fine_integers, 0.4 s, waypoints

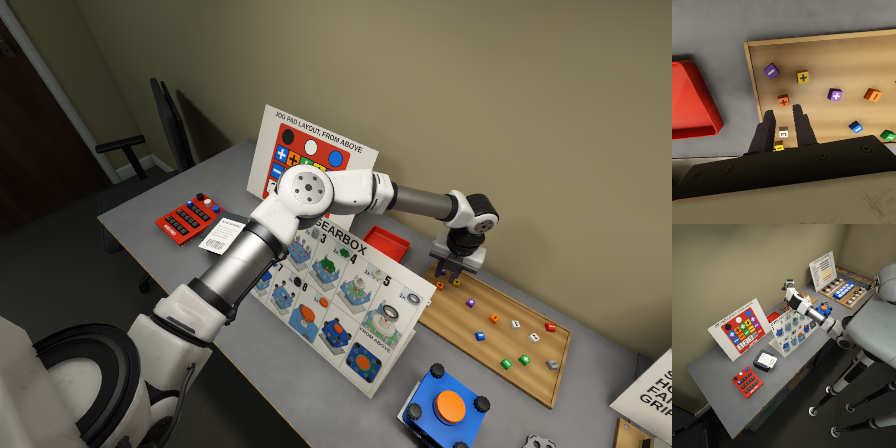R 857 -185 68, -1 -1 -100, 19 -98 0, 25. Base. Camera 341 -230 727, 53 42 -74, 64 -77 2
85737,-18524,6812,31216,2970,-143,2542,0,0,0

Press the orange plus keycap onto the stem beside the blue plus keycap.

85714,-18541,2242,31193,3106,-137,2542,-20,5,1
